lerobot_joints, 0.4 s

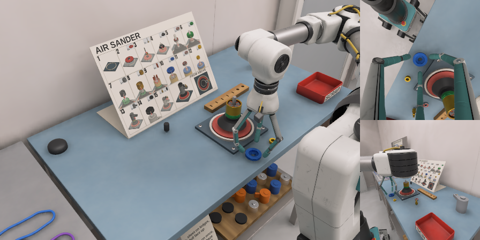R joints 96 52 -87 136 -88 93 -96, 318 -132 36, 0 0 -100, 100 1 0, 60, tips 0 -37 200, 32 18 200, -31 18 199. Torso joints 282. Base. Camera -90 494 705, 60 -51 -62, -65 -76 -1
{"j1.pos": 95.8, "j2.pos": 51.9, "j3.pos": -86.8, "j4.pos": 135.8, "j5.pos": -87.6, "j6.pos": 92.5, "j7.pos": -96.5, "grip.pos": 34, "thumb_x.pos": 0.0, "thumb_y.pos": -36.6, "thumb_z.pos": 199.9, "index_x.pos": 31.5, "index_y.pos": 18.0, "index_z.pos": 199.8, "middle_x.pos": -31.4, "middle_y.pos": 18.4, "middle_z.pos": 199.5, "t1.pos": 281.7, "forward.pos": 0.0, "left.pos": 0.0, "turn_left.pos": 0.0}

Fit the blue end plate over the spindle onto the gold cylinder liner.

{"j1.pos": 93.6, "j2.pos": 51.9, "j3.pos": -88.2, "j4.pos": 135.8, "j5.pos": -90.7, "j6.pos": 91.3, "j7.pos": -96.5, "grip.pos": 29, "thumb_x.pos": 0.0, "thumb_y.pos": -30.5, "thumb_z.pos": 199.9, "index_x.pos": 26.5, "index_y.pos": 15.0, "index_z.pos": 199.8, "middle_x.pos": -27.4, "middle_y.pos": 15.4, "middle_z.pos": 199.5, "t1.pos": 281.7, "forward.pos": 0.0, "left.pos": 0.0, "turn_left.pos": 0.0}
